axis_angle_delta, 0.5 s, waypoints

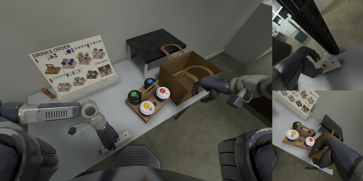R 339 -279 322, 0 0 -100, 88 47 0, 24, tips 15 27 124, 24 66 126, 6 66 125, -10 40 66, -22 39 60. L 188 143 100, 0 0 -100, 80 61 0, 28, tips 15 -25 125, 24 -68 125, 6 -68 125, -10 -40 66, -22 -39 60. Base. Head 0 56. Camera 103 0 720, 56 0 -83, 0 -100 0

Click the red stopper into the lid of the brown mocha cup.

right position: 0.0 0.0 0.0; thumb: 0.0 0.0 0.0; middle: 0.0 0.0 0.0; ring: 0.0 0.0 0.0; little: 0.0 0.0 0.0
left position: 0.0 -0.3 -4.2; rotation: 0.04 0.12 -0.99 0.5; gripper: 2.8; thumb: 0.0 0.0 0.0; index: 0.0 0.0 0.0; middle: 0.0 0.0 0.0; ring: 0.0 0.0 0.0; little: 0.0 0.1 -0.1
base: 0.0 0.0 0.0
